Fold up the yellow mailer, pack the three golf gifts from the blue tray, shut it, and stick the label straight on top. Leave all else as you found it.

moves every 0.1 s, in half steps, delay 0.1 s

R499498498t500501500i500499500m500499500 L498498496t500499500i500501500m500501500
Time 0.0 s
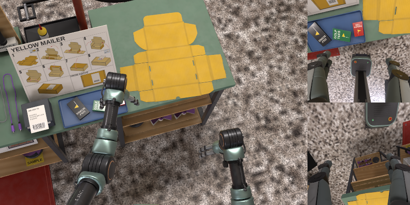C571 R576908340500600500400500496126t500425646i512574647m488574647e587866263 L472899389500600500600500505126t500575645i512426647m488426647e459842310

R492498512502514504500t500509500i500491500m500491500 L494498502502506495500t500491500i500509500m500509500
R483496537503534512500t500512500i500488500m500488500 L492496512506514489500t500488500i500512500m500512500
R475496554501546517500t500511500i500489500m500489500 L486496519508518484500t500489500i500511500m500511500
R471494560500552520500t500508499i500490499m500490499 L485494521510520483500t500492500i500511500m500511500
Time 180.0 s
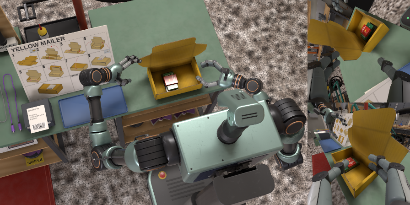C571 R562905428413526542541491591046t500468645i512531647m488531646e643895330 L486899429569560542461579452092t500555646i512446647m488446647e461889330

R511532480509518496500 L500494511546530516500
R512532482508518494500 L500496511546528516500
R510532483506516493500 L500494511544528518500
R502532488504514494500 L500494511546526517500
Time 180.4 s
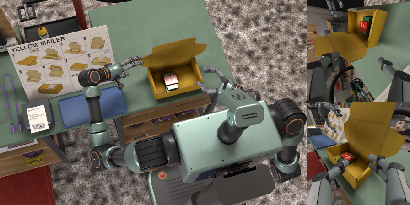C571 R564912425420527554551484584046t500468645i512531647m488531646e636893318 L485899431571553545445583489092t500555646i512446647m488446647e461889330

R490530496503510497500 L502494514546526517500
R476522504 L502496521544522518500
R469518509 L509494527540518518500
R480518508 L532496524524510512500
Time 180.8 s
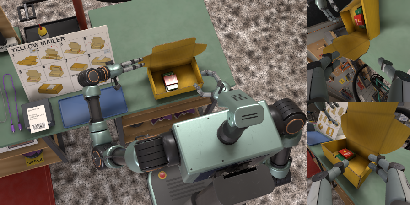C571 R560918426423527558555482582046t500468645i512531647m488531646e625893315 L486898436573547550436573524092t500555646i512446647m488446647e463890332

R494524502500500500500 L555498518509504507500
R504524498 L567498515504500505500
R503524497 L564498514502498504500
R503522497 L538498508
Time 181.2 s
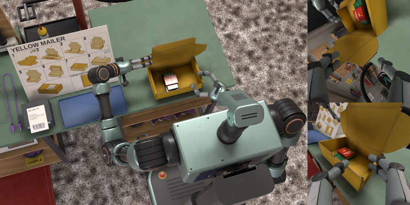C571 R559921426423526558555482581046t500468645i512531647m488532646e623894316 L498898439572547551434569529092t500555646i512446647m488446647e474894336

L515500505
R504522498m500499501
hold
Rt500499501m500498501
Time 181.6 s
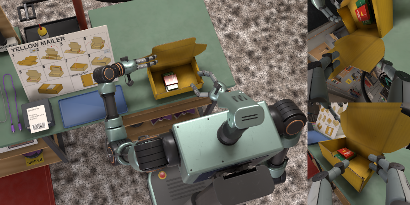C571 R559921426423525559556482581045t500469645i512531647m488532647e623894316 L500898440572547551434569528092t500555646i512446647m488446647e476895337

hold
Rt500498501 L502500504
Rm500498500 L503500507
L504500509
L502500506
hold
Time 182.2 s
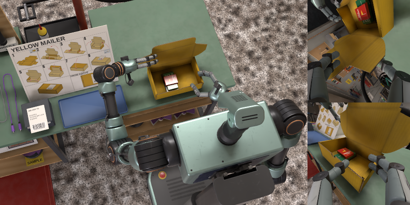C571 R559921426423525558556482581046t500468646i512531647m488531647e623894316 L500898440572547551434569528092t500555646i512446647m488446647e477895338

Rt500498500m500498500
hold
L502498504489498500500
L503496503476496499500
L503494503468496496500
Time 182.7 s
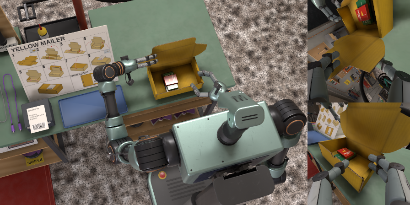C571 R559921426423525559556482581046t500468645i512531647m488531647e623894317 L500897440571551548434572522092t500555646i512446647m488446647e477895340

Rt500497500 L503496503468496496500
Rm500498500 L506496498467496494500
L508496492464496491500
Rm500498500 L506498489462496488500
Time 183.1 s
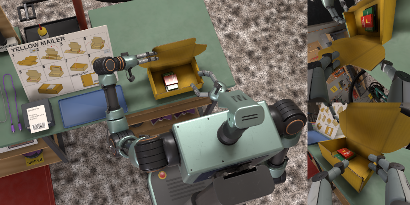C571 R559921426423525559556482581046t500468645i512531647m488531647e623894316 L501897439572558537437578501092t500556646i512446647m488446647e478893347

L506498489464496487500
Rt500498501 L511498489469494483500
L513498490476488478500
L515500489479486476500
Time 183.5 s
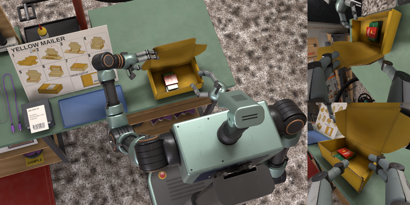C571 R559921426423525559556482581046t500468645i512531647m488531647e623894316 L502897437578556528448583481092t500556646i512446647m488446647e477892349

L517498489482484477500m500499500
L518498492491484478500
Rt500497501 L521496498501482482500
L522494500509482485500
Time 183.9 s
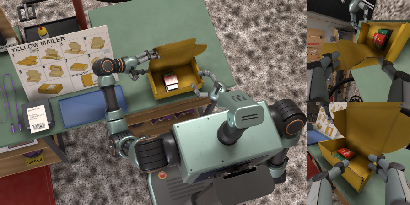C571 R559921426423525558555482581045t500469645i512531647m488531647e623894317 L506896435582546534463588471093t500557645i512446647m488446647e478894343

L522494502512480486500t500498500
L523496503518480490500
L524496505524480496500t500496500
Rt500496501 L523496508529480503500
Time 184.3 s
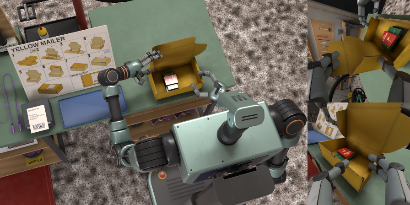C571 R559921426423525558555482581045t500469646i512531647m488531647e624894317 L510895435579535551473594478094t500557645i512446647m488446647e482898332

L524494510530480505500t500496500
L524494510529480503500
Rt500495501 L521496509529480503500
Rt500495500 L519500514531482502500
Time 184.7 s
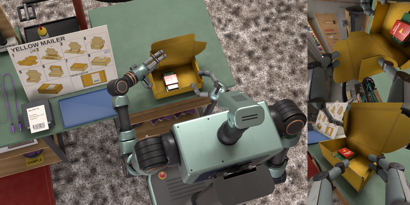C571 R559921426423525559556482581045t500469646i512531647m488531647e623894317 L514893437569524568472596494093t500556645i512446647m488446647e491901323

L517506521532484499500t500497501
L515512526533482497500t500497501
L515514526532482498500
Rt500495501 L509514527527488497500
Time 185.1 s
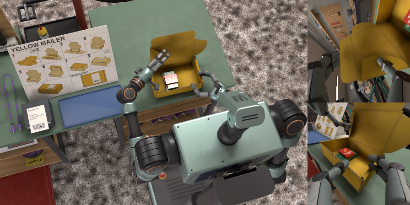C571 R559921426423525559556482581045t500468645i512531647m488531647e623894317 L517895441560507580472595513091t500554646i512446647m488446647e503902319

L503514527520492496500
Rt500495501 L497514529517496495500
L497514529516496496500t500501500
Rt500494501 L498512522t500503500
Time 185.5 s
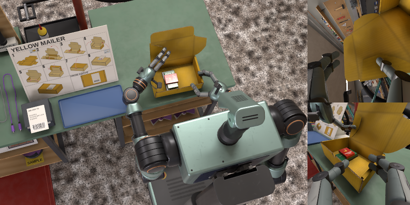C571 R559921427423525559556482581046t500468645i512531647m488531647e623894317 L517897446556494583474593524088t500551646i512446647m488446647e505902322

Rm500497500 L501506513504498498500t500504500
Lt500505500
L502502504t500506500
Lt500507499
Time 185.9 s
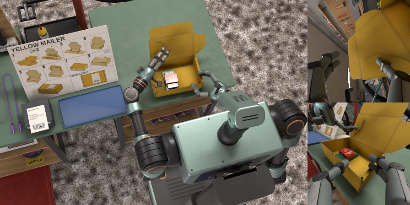C571 R559921427423525559556482581046t500468646i512531647m488531647e623894317 L517897447555492583474593526089t500552646i512446647m488446647e506902323

hold
Lt500507499
Lt500508499
Lt500508499
Lt500509499
hold
Rt500494500 Lt500509499
hold
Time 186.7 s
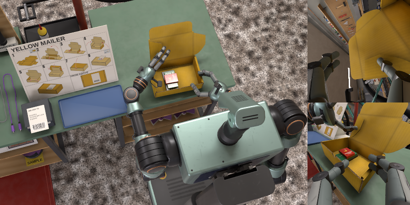C571 R559921427423525559556482581046t500468646i512531647m488531647e623894317 L517897448555492583474593526091t500554645i512446647m488446647e506902323

hold
Lt500508499
Rt500494501m500497500 Lt500508499
hold
Lt500508499
Lt500508499
hold
